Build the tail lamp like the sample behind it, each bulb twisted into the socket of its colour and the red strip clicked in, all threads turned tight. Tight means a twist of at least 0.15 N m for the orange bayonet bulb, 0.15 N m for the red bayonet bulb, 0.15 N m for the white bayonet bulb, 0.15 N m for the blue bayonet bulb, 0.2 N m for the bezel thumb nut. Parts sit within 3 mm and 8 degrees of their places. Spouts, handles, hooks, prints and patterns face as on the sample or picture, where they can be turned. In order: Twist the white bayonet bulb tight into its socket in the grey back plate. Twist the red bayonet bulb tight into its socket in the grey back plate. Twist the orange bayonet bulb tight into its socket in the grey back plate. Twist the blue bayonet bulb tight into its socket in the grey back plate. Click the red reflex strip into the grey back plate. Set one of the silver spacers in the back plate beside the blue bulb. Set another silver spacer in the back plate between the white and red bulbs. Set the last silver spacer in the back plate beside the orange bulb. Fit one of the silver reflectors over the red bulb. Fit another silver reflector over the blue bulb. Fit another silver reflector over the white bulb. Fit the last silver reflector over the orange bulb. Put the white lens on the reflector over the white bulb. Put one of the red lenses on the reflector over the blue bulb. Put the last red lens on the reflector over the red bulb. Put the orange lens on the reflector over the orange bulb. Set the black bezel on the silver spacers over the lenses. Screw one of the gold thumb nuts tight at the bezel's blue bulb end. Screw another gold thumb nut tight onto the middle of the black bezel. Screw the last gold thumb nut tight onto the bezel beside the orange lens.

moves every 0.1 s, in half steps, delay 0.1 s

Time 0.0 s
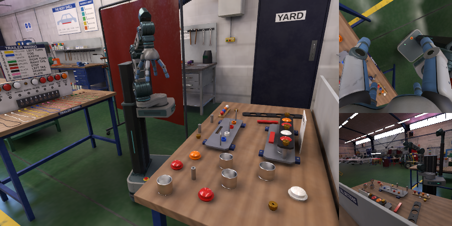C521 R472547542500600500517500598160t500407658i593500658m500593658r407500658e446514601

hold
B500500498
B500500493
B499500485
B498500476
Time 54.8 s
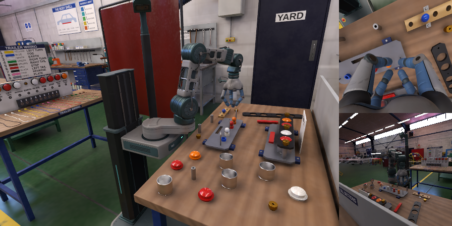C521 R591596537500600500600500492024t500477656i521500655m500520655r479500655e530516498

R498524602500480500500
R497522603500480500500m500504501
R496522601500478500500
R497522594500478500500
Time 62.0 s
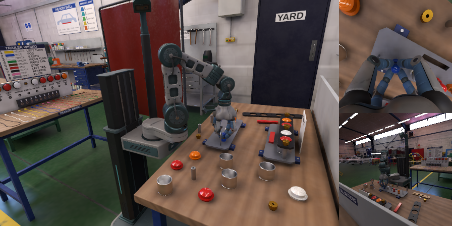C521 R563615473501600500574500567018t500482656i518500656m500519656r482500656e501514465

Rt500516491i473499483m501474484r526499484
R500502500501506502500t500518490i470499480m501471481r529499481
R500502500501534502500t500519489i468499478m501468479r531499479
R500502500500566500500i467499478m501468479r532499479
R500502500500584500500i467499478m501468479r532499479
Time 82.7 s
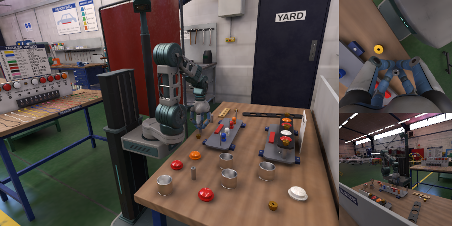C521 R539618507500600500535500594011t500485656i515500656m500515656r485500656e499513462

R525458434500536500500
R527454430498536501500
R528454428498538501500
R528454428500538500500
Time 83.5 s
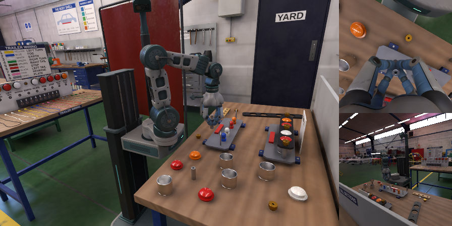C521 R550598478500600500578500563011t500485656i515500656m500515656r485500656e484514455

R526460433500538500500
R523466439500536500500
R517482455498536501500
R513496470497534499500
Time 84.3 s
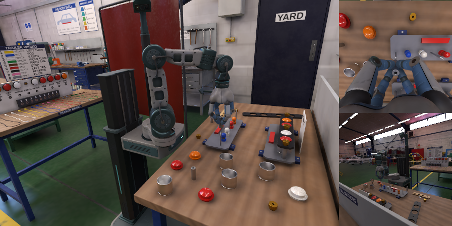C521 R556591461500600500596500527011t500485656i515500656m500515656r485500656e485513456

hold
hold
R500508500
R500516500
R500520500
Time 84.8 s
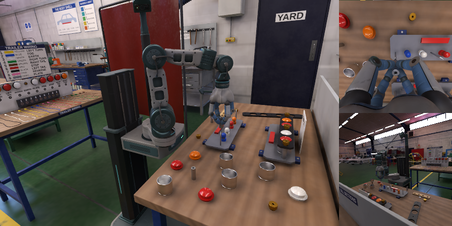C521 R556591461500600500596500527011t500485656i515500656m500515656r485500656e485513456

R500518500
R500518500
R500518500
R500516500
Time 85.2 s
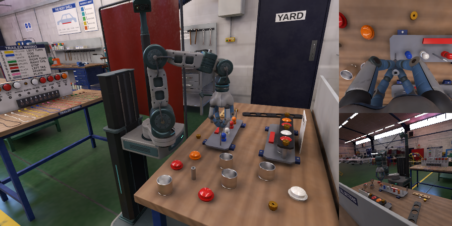C521 R556595461500600500596500527011t500485656i515500656m500515656r485500656e486513456

R500510500
hold
R500502500
hold
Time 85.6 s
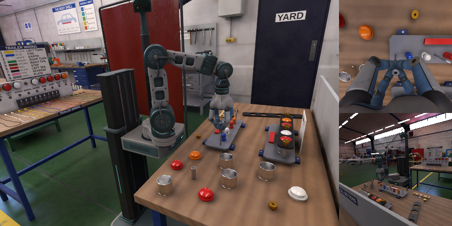C521 R556598461500600500596500527011t500485656i515500656m500515656r485500656e487513456

hold
R500512500
R500526500
R500540500
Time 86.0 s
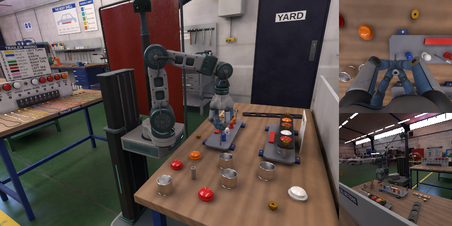C521 R556599461500600500596500527011t500485656i515500656m500515656r485500656e487513456

R500548500
R500546500
R500542500
R500534500
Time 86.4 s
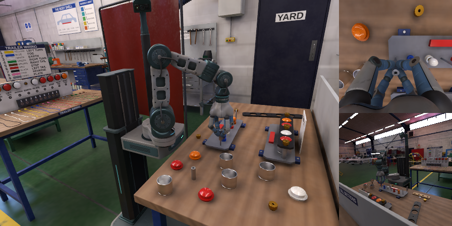C521 R556608461500600500596500527011t500485656i515500656m500515656r485500656e491513456

R500526500
R500518500
R500512500
hold
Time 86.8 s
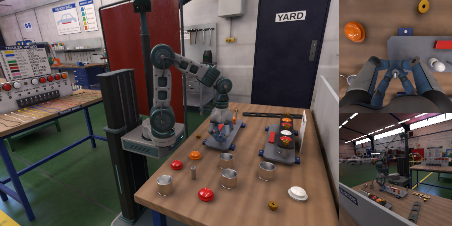C521 R556614461500600500596500527011t500485656i515500656m500515656r485500656e494514457

hold
Rt500508497i485499492m500485492r515499492
R500498500t500503499i495500498m500495498r505500498
R500490500t500499500i501500500m500501500r499500500
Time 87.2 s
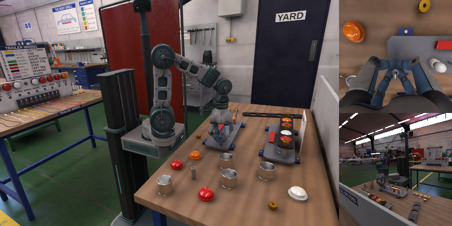C521 R556615461500600500596500527011t500485656i515500656m500515656r485500656e494514457

R500480500t500497500i503500500m500503500r497500500
R500462500t500496499i504500499m500504499r496500499
R502450499
R500452500t500497500i504500500m500503500r496500500
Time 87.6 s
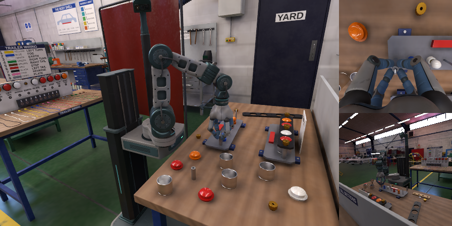C521 R556609461500600500596500527018t500481656i518500656m500519656r481500656e491514456

R500464500t500497501i504500501m500503501
R500480500t500497501m500503501r497500501
Rt500497501
Rt500498501i502500501m500502501r498500501
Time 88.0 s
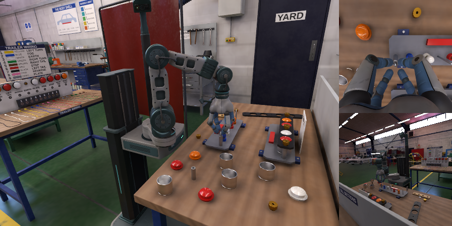C521 R556602461500600500596500527025t500478656i522500657m500522657r478500657e488513456

hold
R500496500t500499501m500502501r498500501
R497480497t500499500i501500500
R491464489i501500500m500501500r499500500
R472472462
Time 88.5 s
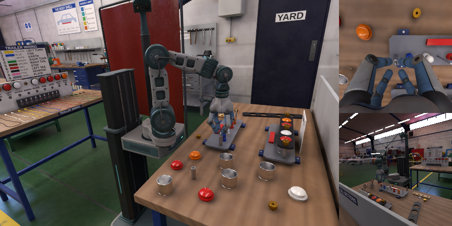C521 R556601461500600500596500527029t500476658i524500658m500524658r476500658e487513456

R453492436
R443506423
R442508421
R442510421
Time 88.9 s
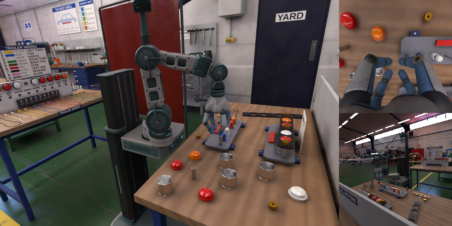C521 R548598450500600500596500527030t500475657i524500658m500524657r476500657e478514455

R442510421
R440510422e468500497
R441510424
R440510422
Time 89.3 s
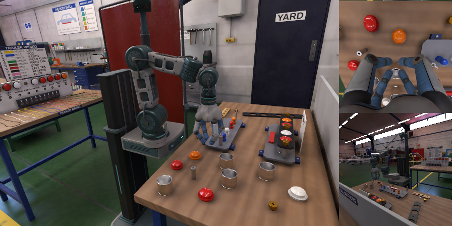C521 R535600433500600500596500527030t500475657i524500658m500524657r476500657e470514456

R444510422
R446510426
R449510433
R464512450
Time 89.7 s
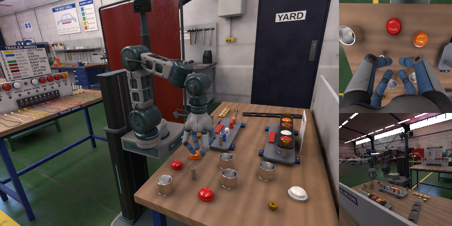C521 R523602417500600500596500527030t500475657i524500658m500524657r476500657e467514455

R478514471
R490508487
hold
hold
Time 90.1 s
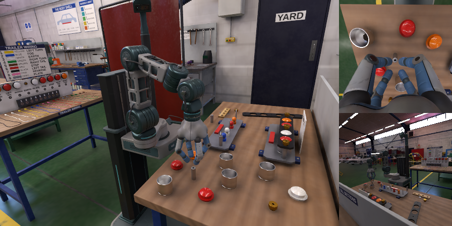C521 R517604409500600500596500527030t500475657i524500658m500524657r476500657e467514454

hold
R501520502
R498538501
R498548501
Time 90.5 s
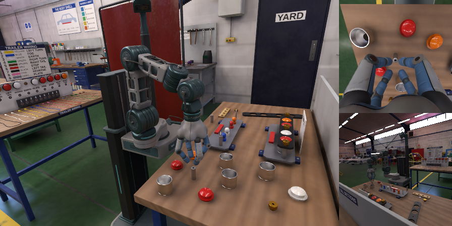C521 R517606409500600500596500527030t500475657i524500658m500524657r476500657e467514453

R498548501
R500544500
R502534499
R500524500
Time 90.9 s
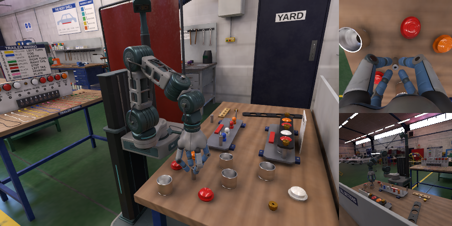C521 R517616409500600500596500527030t500475657i524500658m500524657r476500657e471514450

R500514500t500505500i494500500m500494500r506500500
R500508500t500512500i488500500m500488500r512500500
Ri488500500m500488500r512500500
Rt500502499i496500498m500496498r504500498
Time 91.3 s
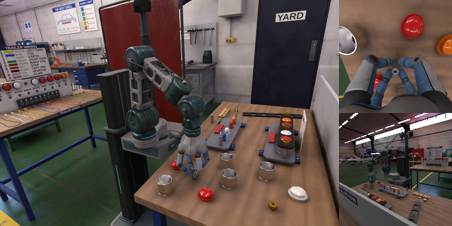C521 R517620409500600500596500527021t500480657i520500658m500520658r480500658e472514449

Rt500506496i489500494m500490494r510500494
Rt500511493i481500489m500481489r518500489
Rt500514492i478500487m500479487r522500487
Rt500513493m500479488r521500488
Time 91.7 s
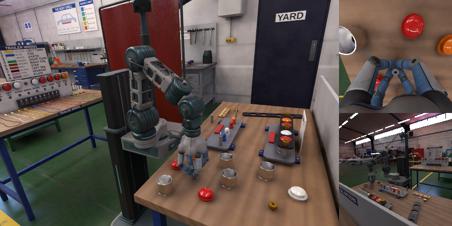C521 R517620409500600500596500527012t500484656i515500657m500515657r485500657e472514449

Rm500480488
R500498500t500512494
R502484504
R506466508
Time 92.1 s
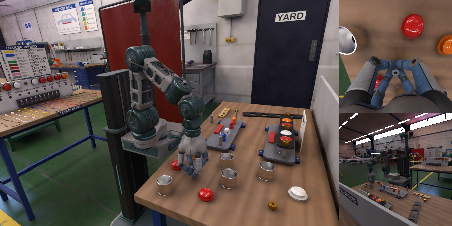C521 R517619409500600500596500527011t500485656i515500657m500515656r485500657e472514449

R519450527
R532444547
R546448567
R554458579
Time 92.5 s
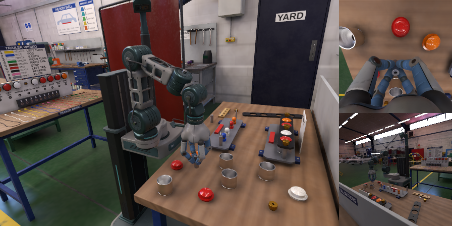C521 R522609416500600499596500527011t500485656i515500657m500515656r485500657e469514454

R556466584
R558470588
R560472587
R560474587
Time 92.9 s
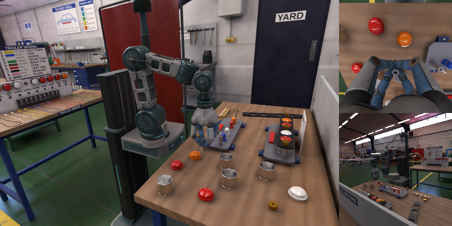C521 R534601434500600499596500527011t500485656i515500657m500515656r485500657e468514456

R560474587
R560472587
R560472587
R560472587
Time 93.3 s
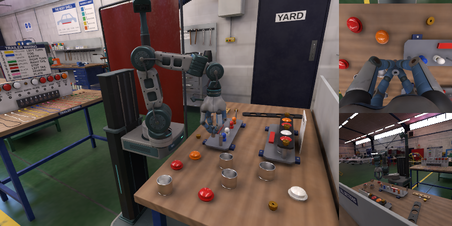C521 R547596453500600499596500527011t500485656i515500657m500515656r485500657e475514456

R560472587
R560472587
R560474587
R558474588
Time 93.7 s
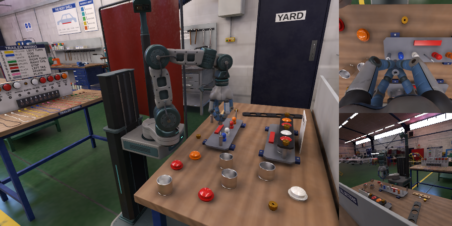C521 R559590472500600499596500527011t500485656i515500657m500515656r485500657e488514457

R560474587e572500522
R559480585
R551498578
R547516569
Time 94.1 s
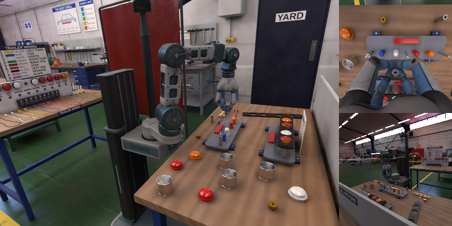C521 R571585490500600499596500527011t500485656i515500657m500515656r485500657e503514463

R531526543
R513528518
R502518504
hold
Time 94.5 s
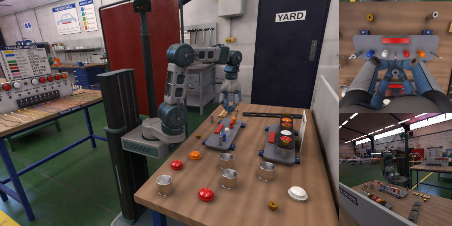C521 R577590498500600500596500527011t500485656i515500657m500515656r485500657e512515468

hold
R499500498
hold
hold
R500508500
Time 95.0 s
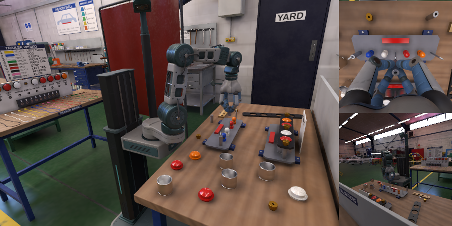C521 R577591498500600500596500527011t500485656i515500657m500515656r485500657e512515468

R503516501
R503518501
R500518500
R500518500
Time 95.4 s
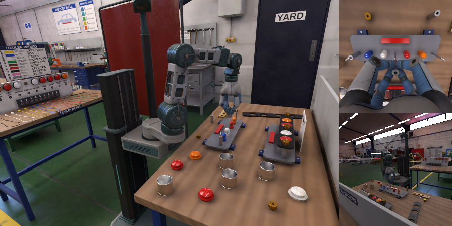C521 R577593498500600500596500527011t500485656i515500657m500515656r485500657e513515469

R500518500
R500516500
R500510500
hold
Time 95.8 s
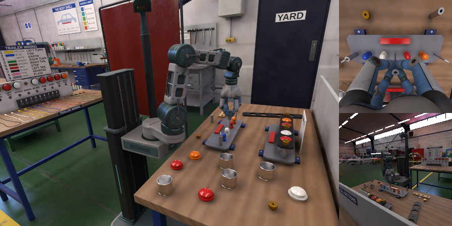C521 R577597498500600500596500527011t500485656i515500657m500515656r485500657e513515469

R500502500
hold
hold
R500512500t500511494i479499487r521499488
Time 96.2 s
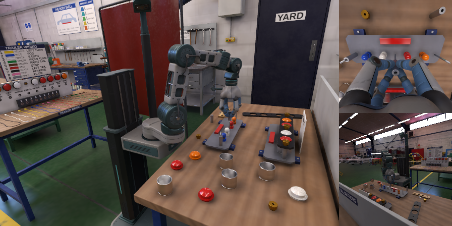C521 R577598498500600500596500527011t500485656i515500657m500515656r485500657e513515469

R498526501
R498540501
R500546500
R499548498
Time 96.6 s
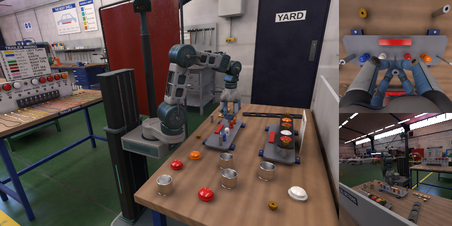C521 R577603498500600500596500527011t500485656i515500657m500515656r485500657e515516469

R500542500
R500534500
R500526500i479499487r521499487
R500518500i479499487r521499487
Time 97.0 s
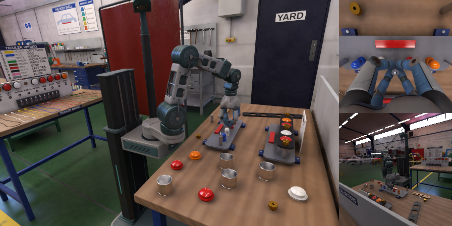C521 R577612498500600500596500527011t500485656i515500657m500515656r485500657e517517471

R500512500i479499487r521499487
Ri479499487r521499488
Ri479499487r521499488
Ri479499487r521499488
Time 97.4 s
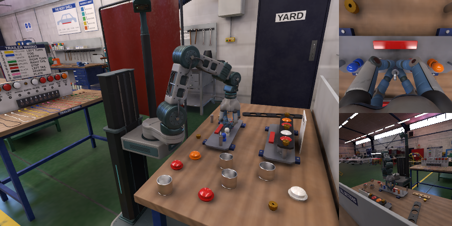C521 R577615498500600500596500527011t500485656i515500657m500515656r485500657e518517471

Ri479499487r521499488
Rt500508496i484499491m500485492r516499491
Rt500503499i494500498m500495498r505500498
R500498500t500499500i501500500m500501500r499500500
R500490500t500497500i503500500m500503500r497500500
R500480500t500495499i505500499m500505499r495500499
R500462500
R500450500t500498500m500503500r497500500
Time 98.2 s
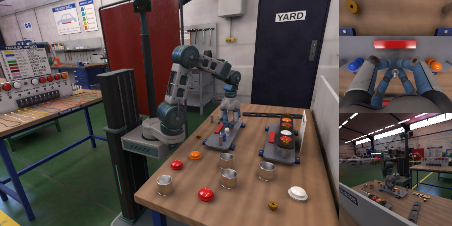C521 R577613498500600500596500527017t500482656i518500657m500518657r482500657e518517471

R500452500t500498501i503500501m500503501r497500501
R500464500i503500501
R500480500t500498501m500502501r498500501
Rm500502501
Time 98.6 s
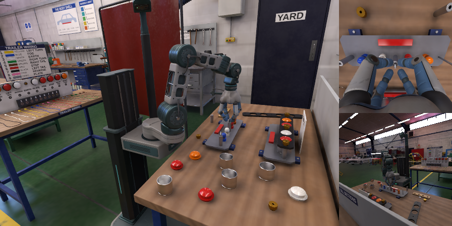C521 R577603498500600500596500527024t500478656i522500657m500521657r478500657e515516469

hold
Rm500501500r499500500
R501496502t500498500i502500500m500502500r498500500
R500476504
R495458513
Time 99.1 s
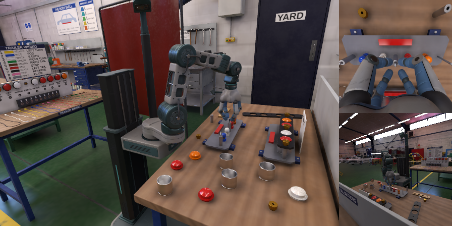C521 R577602498500600500596500527028t500477657i523500657m500523657r477500657e514516469

R483462545
R473480581
R469502600
R468518603
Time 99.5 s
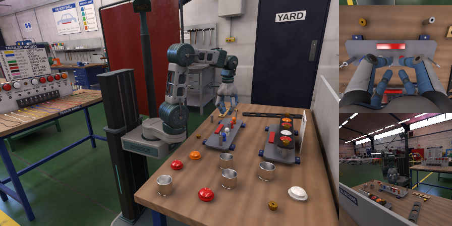C521 R574595507500600500596500527030t500475657i525500657m500525658r476500657e513515471

R466524604
R466524604
R468522598
R472522588
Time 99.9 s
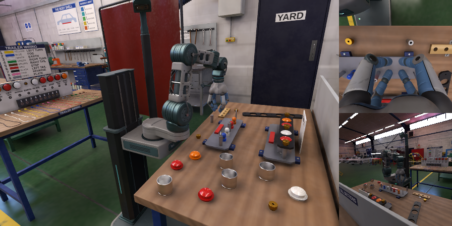C521 R567599529500600499596500527030t500475657i525500657m500525658r476500657e517515480

R480520566
R486518542
R493512519
hold
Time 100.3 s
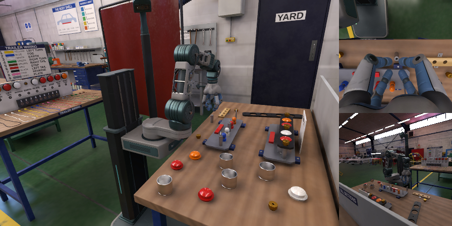C521 R562604544500600499596500527030t500475657i525500657m500525658r476500657e521517489

hold
hold
hold
R502518499
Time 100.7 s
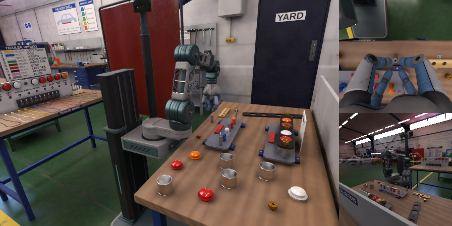C521 R562604544500600500596500527030t500475657i525500657m500525658r476500657e521517490

R502536499
R500548500
R500550500
R499544498
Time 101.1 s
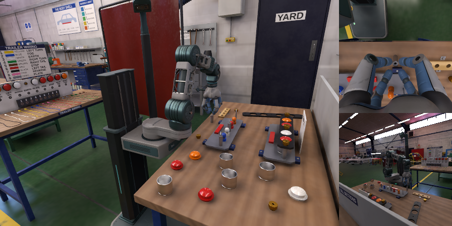C521 R562611544500600500596500527030t500475657i525500657m500525658r476500657e523518491

R500534500
R500522500
R500514500t500505500i494500500m500494500r506500500
R500508500t500511500i488500500m500488500r512500500
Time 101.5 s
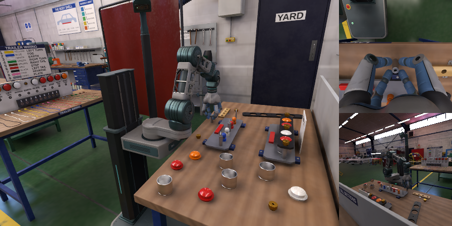C521 R562619544500600500596500527030t500475657i525500657m500525658r476500657e524519494

Rt500511500i488500500m500488500r512500500
Rt500501500i497500499m500497499r503500499
Rt500504497i491500495m500491495r509500495
Rt500510493i483500489m500483489r517500489
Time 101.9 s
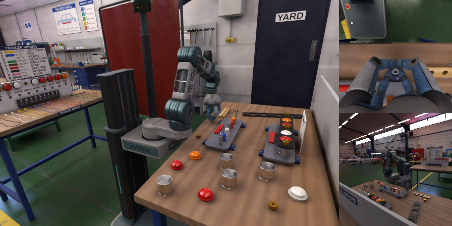C521 R562619544500600500596500527014t500483658i517500658m500516659r484500658e525519494

Rt500514492i479500487m500479487r521500487
Ri480500488m500480488
Rt500511494
R502498499
R511490495
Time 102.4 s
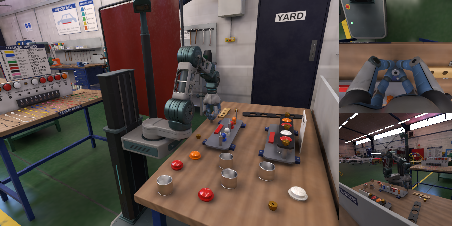C521 R562620544500600500596500527011t500485656i515500656m500515656r485500656e525519494

R525478493
R543462489
R559448484
R568438480
